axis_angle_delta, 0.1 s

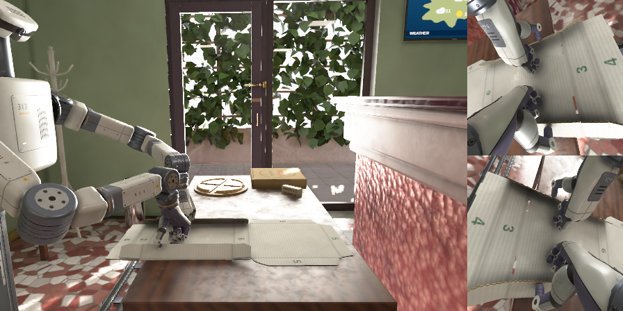R 500 -25 832, -17 -38 -91, 39 82 -42, 31, tips 18 12 109, 17 72 107, 6 44 72, -10 41 64, -22 39 58. L 502 147 833, -16 37 -91, -39 83 41, 30, tips 16 -17 106, 16 -80 107, 6 -44 74, -10 -40 66, -21 -39 60. Base. Camera 718 -921 1282, -1 98 -18, 100 1 -1

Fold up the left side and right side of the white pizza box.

right position: 0.2 0.6 -0.8; rotation: 0.96 0.28 -0.10 1.2; gripper: 1.7; thumb: -0.1 0.6 -0.2; index: -0.1 0.3 0.0; middle: 0.0 0.0 0.1; ring: 0.0 0.0 0.0; little: 0.0 0.0 0.0
left position: 0.2 -0.5 -0.9; rotation: -0.69 0.68 -0.26 0.8; gripper: 3.2; thumb: 0.0 0.0 -0.2; index: -0.1 -0.9 0.2; middle: 0.0 0.0 0.0; ring: 0.0 0.0 -0.1; little: 0.0 0.0 0.0
base: 0.0 0.0 0.0
